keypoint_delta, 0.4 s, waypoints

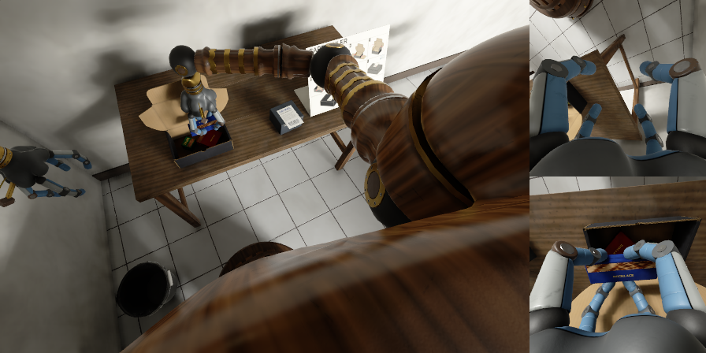R -231 731 570, 0 100 0, -90 0 44, 55, tips 0 -39 175, 36 -8 175, -8 35 175, -33 13 174. L -657 697 308, 21 97 10, -69 22 -69, 109, tips 0 64 179, 64 0 178, 0 -64 178, -64 0 178. Base. Camera 1681, 0 91 42, 100 0 0

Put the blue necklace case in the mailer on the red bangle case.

R491524499484500509512500495t498519491i478527488m526478487r520468489 L525491589497506512523490492t500500500i500500500m500500500r500500500 B500500500
